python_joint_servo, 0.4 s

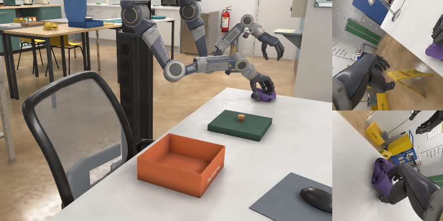R joints -18 43 -35 57 40 -47 -50, 534 199 20, 36 10 -93, 9 99 15, 60, tips 15 10 124, 21 84 125, 4 84 125, -12 85 122, -28 86 109. L joints 23 26 8 113 5 -91 -33, 477 415 172, 12 31 -94, -99 -4 -14, 46, tips 15 -17 124, 21 -77 126, 4 -77 125, -13 -78 122, -28 -80 109. Torso joints 527. Base. Camera 1144 -1313 504, -59 74 -34, 78 63 2
right.servo_j([-0.320, 0.743, -0.608, 0.992, 0.696, -0.817, -0.868])
right.gripper.move(0.060)
right.move_thumb(0.015, 0.010, 0.124)
right.move_index(0.021, 0.084, 0.125)
right.move_middle(0.004, 0.084, 0.125)
right.move_ring(-0.012, 0.085, 0.122)
right.move_little(-0.028, 0.086, 0.109)
left.servo_j([0.405, 0.455, 0.148, 1.965, 0.079, -1.584, -0.575])
left.gripper.move(0.046)
left.move_thumb(0.015, -0.017, 0.124)
left.move_index(0.021, -0.077, 0.126)
left.move_middle(0.004, -0.077, 0.125)
left.move_ring(-0.013, -0.078, 0.122)
left.move_little(-0.028, -0.080, 0.109)
torso.move(0.527)
base.move(0.000, 0.000, 0.000)

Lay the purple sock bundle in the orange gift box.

right.servo_j([-0.322, 0.743, -0.609, 0.984, 0.698, -0.816, -0.872])
right.gripper.move(0.049)
right.move_thumb(0.015, 0.015, 0.124)
right.move_index(0.021, 0.080, 0.126)
right.move_middle(0.004, 0.078, 0.125)
right.move_ring(-0.012, 0.080, 0.122)
right.move_little(-0.028, 0.078, 0.109)
left.servo_j([0.405, 0.456, 0.148, 1.964, 0.079, -1.584, -0.575])
left.move_thumb(0.015, -0.016, 0.124)
left.move_ring(-0.013, -0.078, 0.121)
left.move_little(-0.027, -0.079, 0.109)
